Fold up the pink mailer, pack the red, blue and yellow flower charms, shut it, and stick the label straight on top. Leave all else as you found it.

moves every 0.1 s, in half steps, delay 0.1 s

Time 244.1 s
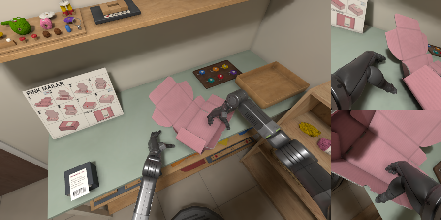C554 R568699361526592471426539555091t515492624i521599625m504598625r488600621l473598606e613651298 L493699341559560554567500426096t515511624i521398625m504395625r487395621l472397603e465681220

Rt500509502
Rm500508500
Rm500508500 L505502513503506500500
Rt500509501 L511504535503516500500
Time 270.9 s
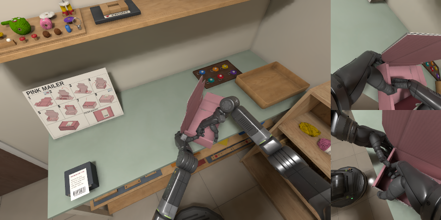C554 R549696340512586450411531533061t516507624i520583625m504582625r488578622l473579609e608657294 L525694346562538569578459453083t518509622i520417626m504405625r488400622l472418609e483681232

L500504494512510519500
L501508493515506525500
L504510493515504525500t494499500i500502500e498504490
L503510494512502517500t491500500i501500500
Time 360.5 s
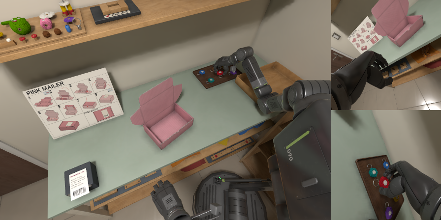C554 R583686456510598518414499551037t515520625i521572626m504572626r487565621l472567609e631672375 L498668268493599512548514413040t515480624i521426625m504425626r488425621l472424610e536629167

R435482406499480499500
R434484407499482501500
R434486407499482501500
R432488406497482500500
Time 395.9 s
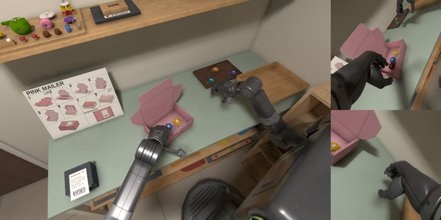C554 R567674392500598517438486577054t515512624i521582625m504582625r487582622l473584610e633679333 L493668324503599514483514403040t515480624i521426625m504425626r488425621l472424610e459629220

R464472491503498506500t500501500i500499500m500499500r500499500l500501500 L494500503500508500500
R427444484507498510500t500505500i500495500m500495500r500495500l500495500 L487500507499518501500
R406428477510498512500m500495500l500491500 L482502510497524503500
R406430477510498512500t500505500i500495500m500495500r500495500 L480506509496524502500
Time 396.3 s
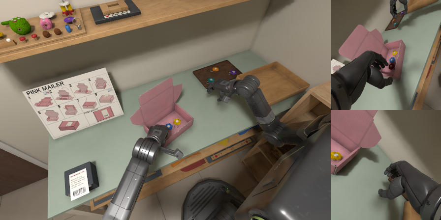C554 R558667390495598521438481576049t515515624i521579625m504579625r487579622l473581610e627678335 L491668324503599513475513404040t515480624i521426625m504425626r488425621l472424610e459628221

R407430479510496515500t500504500i500496500m500495500r500495500l500498499 L480508509497522500500
R409428477510496515500i500496500m500496500l500499500e426474529 L482508510499522501500
R410428476510496515500t500499500i500500501m500499500e437464540 L481510512499522501500
R413430476509498514500t501509499i500496500m500498499e448454550 L478512512497522503500
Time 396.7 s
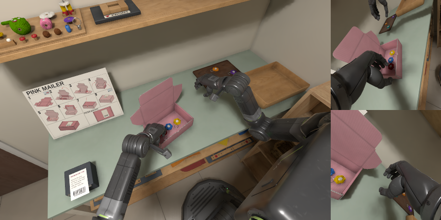C554 R538653386486595527439470573039t515519624i521574625m504573625r487574622l473576609e610675341 L487670327504599511460511409040t515480624i521426625m504425626r488425621l472424610e458628224

R412430474509498514500t500501500i500498500m500499500e448446552 L476514513496524502500
R413428470509496514500t500505499i500496499m500497499e449436557 L475516515496528502500
R413426467507496513500t499498500i500501500m500500501e451426558 L472522515497528503500
R417428468507496513500i500501500m500501500e453418555 L472526515497528503500
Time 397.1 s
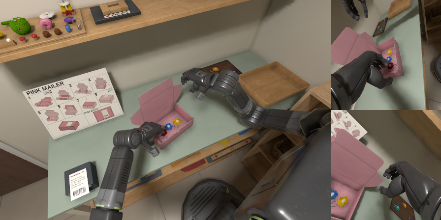C554 R517637380476591533441459569033t515524623i521571625m504571625r487573622l473575610e597660354 L481675330505600507442508419040t515480624i521426625m504425626r488425621l472424610e459629231

R422434478509498514500t500498501e459424544 L473530513496532504500
R428450492509498514500e470438535 L481534512494532503500
R442482514506498511500e486464520 L490534507497522503500
R460512531 L497530503
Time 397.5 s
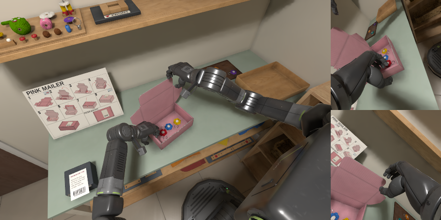C554 R501627378469587538444450566036t515521624i521572625m504573625r487573622l473575610e590647361 L476682332504600503427505432040t515480624i521426625m504425626r488425621l472424610e461632240

R480518527 L501516499
L504504498
R503500500
L503498500500500500500
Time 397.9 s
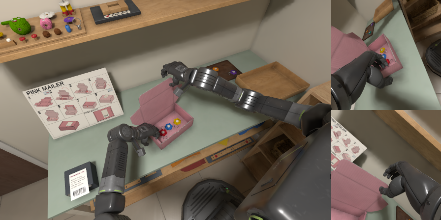C554 R498630382468586538444450566036t515522624i521572625m504573625r487573622l473575610e590647361 L476684332504600503426505432040t515480624i521426625m504425626r488425621l472424610e461633240

hold
hold
hold
hold
L506494500
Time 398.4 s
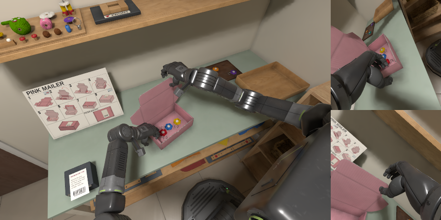C554 R498630382468586538444450566036t515522624i521572625m504573625r487573622l473575610e590647361 L476684332504600503426505432040t515480624i521426625m504425626r488425621l472424610e461633240

R506498500 L507494501
hold
hold
hold
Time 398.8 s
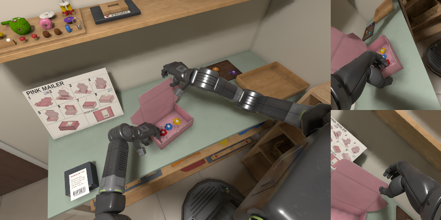C554 R499630382468586538444450566036t515522624i521572625m504573625r487573622l473575610e591647361 L477684332504600503426505432040t515480624i521426625m504425626r488425621l472424610e461633240

R497510506 L503502500
R490524513 L501508499
R488532519 L503512497
R488532519500498500500 L501512499
R488532519 L501510499
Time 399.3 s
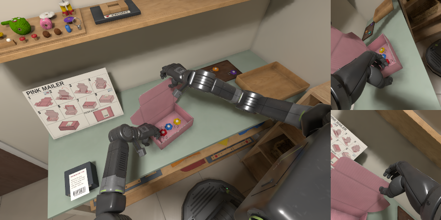C554 R497634384468587538444450566036t515522624i521572625m504573625r487573622l473575610e591649361 L477685332504600503427505432040t515480624i521426625m504425626r488425621l472424610e462634240

R488530516 L501510499
R493518510 L503508497500500500500
R499506504
hold
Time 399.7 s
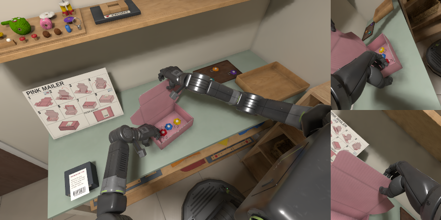C554 R494640387468587538443450565036t515522624i521572625m504573625r487573622l473575610e592651360 L477686332504600504427506432039t515480624i521427625m504426625r488425621l472424610e462635240

hold
Rt500503500i500498500m500498500r500497500 Li500499501
Rt500505500i500496500m500496500r500495500l500497500 Li500498501m499499500
Rt500505500i500496500m500496500r500495500
Rt500505500i500496500m500496500r500495500l500497500
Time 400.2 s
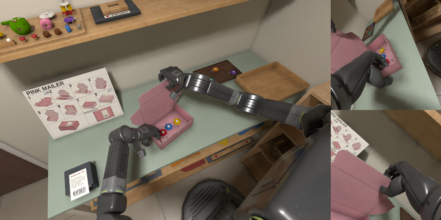C554 R494640387467587538443450565030t515525624i521569625m504570625r487570622l473574610e592651360 L477686332505600505427507432040t515481624i521426625m504425625r488425621l472424610e462635240

Rt500504500i500496500m500496500r500495500l499496500
Rt500504500i500496500m500496500r500495500 Lm501500500
Rt500504500i500496500m500496500r500495500l500495500
Rt500504500i500496500m500496500r500495500l500494500
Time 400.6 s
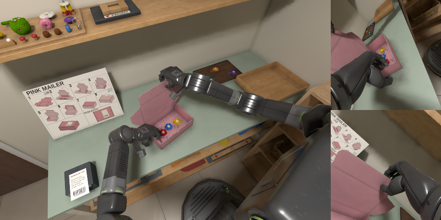C554 R494640387467587538443450565019t515531624i521564625m504564625r487563622l472569610e592651360 L477686332505600504427507432040t515481624i521426625m504425625r488425621l472424610e462635240

Rt500504500i500496500m500496500r500495500l500494500
Rt500504500i500495500m500495500r500495500l500494500 Li500498500
Rt500505500i500495500m500495500r500494500l500494500
Rt500505500i500495500m500495500r500494500l500494500 Li501497500
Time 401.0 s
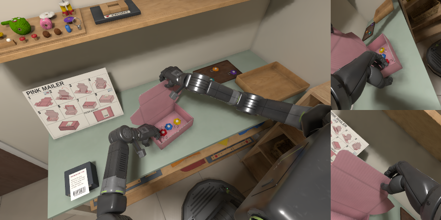C554 R494640387467587538443450565009t515535625i521558625m504559625r487556622l472561610e592651360 L477686332505600504427507432040t515481624i521426625m504425625r488425621l472424610e462635240

Rt499500500i500495500m500495500r500495500l500495499
Ri500495500m500495500r501499499l501499499
Ri500495500m500495500 Li500498501m499501500
Rt501510497i500497498m500499499r501498499l501499500
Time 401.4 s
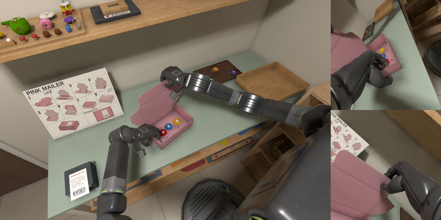C554 R494640387467587538443450565005t515534625i521554626m504553625r487553622l472558609e592651360 L477686332505600505427506432040t515481624i521426625m504425625r488425621l472424610e462635240

Rt502524491i499490495m500498497r500498499l500499500
Rt504535484i499485492m501495496r500497499
Rt504535483i499485493m501493496r500496498l501497499
Rr501495498
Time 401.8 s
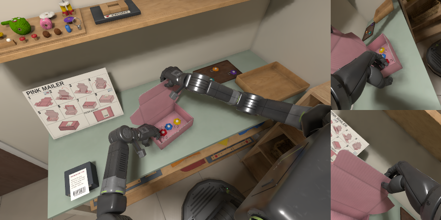C554 R494640387468587538443450565000t515538624i521552624m504553624r487553621l472559609e592651360 L477686332505600504427507432040t515481624i521426625m503426625r488425621l472424610e462635240

Rt504532484 Li500497501
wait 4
R501496501
hold
R501494501
Li500497500
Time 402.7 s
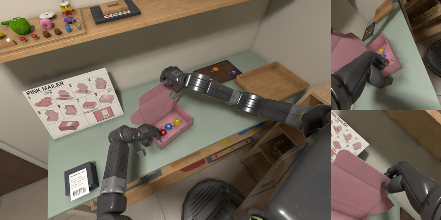C554 R494640387468587537443451565000t516538624i522552624m505552624r488553621l473558609e592651360 L477686332505600505427507432040t515481624i521426626m503426625r488425621l472424610e462635240

hold
hold
R521500478504502507500r501494497l501497499
R540504458512502511500
R548516449517502516500e553544487
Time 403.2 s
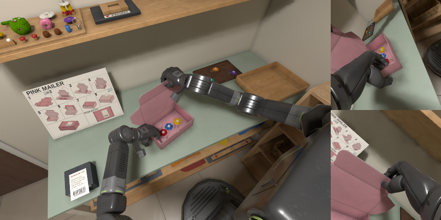C554 R496640385466585539444448564000t516538624i522552624m505552624r488553621l473558609e593651359 L476686332505600504427507432040t515481624i521425625m503426625r488425621l472424610e462635240

R541524456522502521500
R529534469526500525500
R518542481529500525500
R510550490529502525500 Li501499500
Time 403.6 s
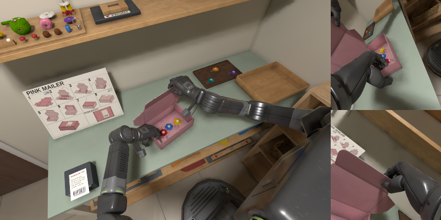C554 R503642378454571553454430554000t516540624i522552625m505553624r488553621l473558609e604660356 L477686332504600505427506432040t515481624i521425625m503426625r488425621l472424610e462635240

R506556497528502526500t504531484r500497499l499499500
R499562504528502526500e541538465
R495564509529502525500e532532469 Li500500501
R492558512529502525500e519524471 Lm501499501
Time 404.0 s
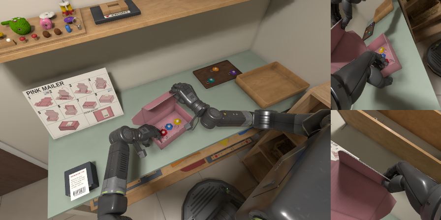C554 R504648377443548567469412536000t516542623i522554625m505554624r488554621l473557609e613668350 L477687332504600505427506432040t515481624i521425625m503426625r488425621l472424610e462635240

R492552512528500523500e508518477
R492544512525500521500
R493538510516500515500
R496520507496500499500
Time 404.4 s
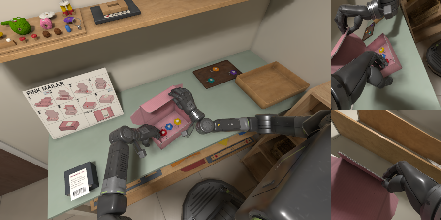C554 R502653378437523574485403517000t516541623i522554625m505555624r488554621l472557609e615672346 L477686332505600505427506432040t515481624i521425626m504426625r488425621l472424610e462635240

R501500501477500481500
R508478494467500471500
R511468488467498471500e499490513
R508478491477498481500e495490514 Li500501499m499499500
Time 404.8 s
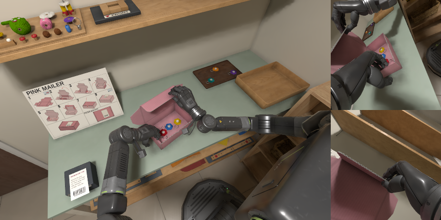C554 R503650377441541569473409531000t516541623i522553625m505554624r488554621l472557609e615672346 L477687332505600504426506433040t515481624i521425626m505426625r488425621l472424610e462635240

R504492496t504531483m500493497l500499500
R501502499496500496500
hold
Lm499498501
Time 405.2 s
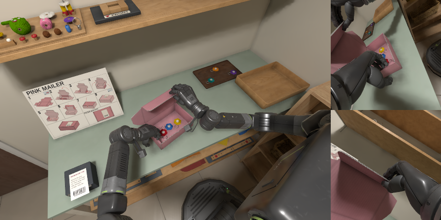C554 R503648377442547567469412535000t516541623i522553625m505554624r488554621l472556609e614671347 L477687332505600504426506433040t515481624i521426625m504426624r488425621l472424610e462635240

Lm499498502
Rt502517493i498492497m500496499r500499499
Rt500501500i500499500m500499500r500499500
Rt500499500i500501500m500501500r500501500l500501500
Rt500499500i501501500m500502500r500502500l500502500
Rt500499499i500502499m500502499r500503500l500503500
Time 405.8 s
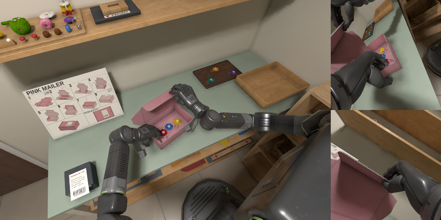C554 R503648377442547567469412536002t515539624i522555625m504555624r488555621l473557609e614671347 L477687332504600504426506433040t515481624i521426625m504426625r488425621l472424610e462635240

R501504501t500498500i500502500m500503500r500503500l500504500 Lm500497502
Rt500491500i500509499m500510500r500509500l500508500
Rt500489501i500513500m500514501r500510500l500509500
Rt500491501i499513500r500508500l500508500
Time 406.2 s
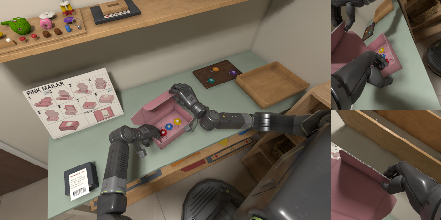C554 R503649377442547567469412536018t515532624i523564625m504565625r488564621l473565609e614671347 L477686332504600504426506433040t515481624i521426625m504426625r488425621l472424610e462635240

Ri498507500m500503501r500504500 Lm499497502
Rt500498500i499500500m500498500r500502500
Ri500497500
Ri500497500 Lm499496502
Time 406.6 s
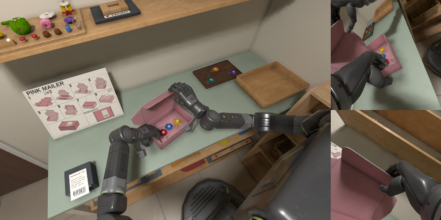C554 R503649377442547567469412536027t515527624i521569625m504568625r488568622l473569609e614671347 L477686332505600505426506433039t515481624i521426625m504426625r488425621l472424610e462635240

Ri500498500
Rr500499500
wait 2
Li500500501m499495502
hold
R500502500
hold
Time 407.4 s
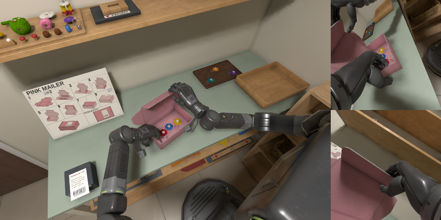C554 R503649377442547567469412536026t515527624i521568625m504568625r488568622l473569609e614671347 L477686332505600505426506433040t515481624i521425626m504426626r488425621l472424610e462635240

hold
Lm499496501
Rm499499500 Li500501499
L500508500
R510490493499500499500 L500500500
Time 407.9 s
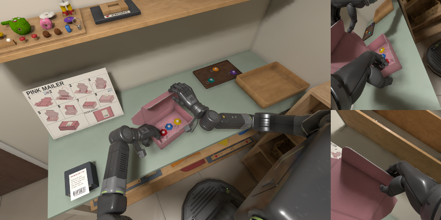C554 R503649377442547567469412536026t515527624i521568625m504568625r488568622l473569609e614671347 L477686332505600505426506433040t515481624i521425625m504425625r488425621l472424610e462635240

R522474477496500496500 L500484500
R534458464494500495500 L501468499m500496501
R538454459493500493500 L503456500m501501499
R532462467 L503464497m501503499
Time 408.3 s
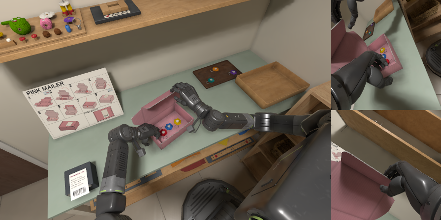C554 R507645373444550566467414538026t515527624i521568625m503567625r488568622l473569609e615671347 L477684332504600504426506433042t515481624i521426625m503422627r488425621l472424610e461634240

R518480481497500497500 L503480497
hold
L501498501
hold
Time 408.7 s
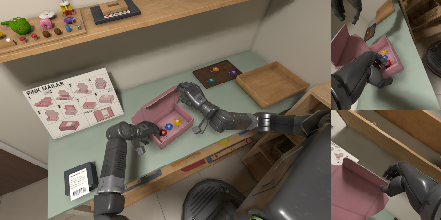C554 R511641368445553564465415540026t515527624i521568625m503567625r488568622l473569609e615671347 L477679332504600504426505432040t515481624i521426625m504425626r488425621l472424610e461632240

hold
hold
R503496497
R503496497
hold
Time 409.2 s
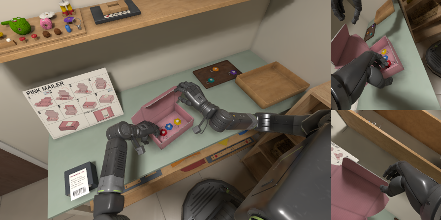C554 R511641368445553564465415540026t515527624i521568625m503567625r488568622l473569609e614671347 L477679332504600504426505432040t515481624i521426625m504425626r488425621l472424610e461632240

hold
hold
Re499514480
Re496530452
Re491540431
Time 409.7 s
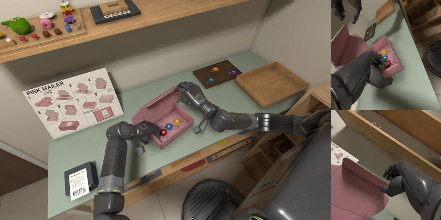C554 R511640368445553564465415540026t515527624i521568625m503567625r488568622l473569609e614674343 L477679332504600504426505432040t515481624i521426625m504425626r488425621l472424610e461632240

Re488540423
Re488532434
R504498501
hold
